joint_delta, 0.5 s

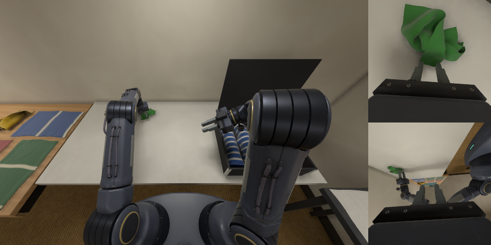R joints -48 35 -73 107 66 92 45, 415 -95 237, 0 85 -53, -100 -1 0, 25. L joints -6 65 -36 49 15 59 3, 684 300 35, 17 1 -99, 33 -94 4, 33. Torso joints 495. Base. Head 0 49. Camera 52 0 686, 66 0 -75, 0 -100 0

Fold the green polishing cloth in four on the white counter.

L543505532452485561384500 B500500500 E499500
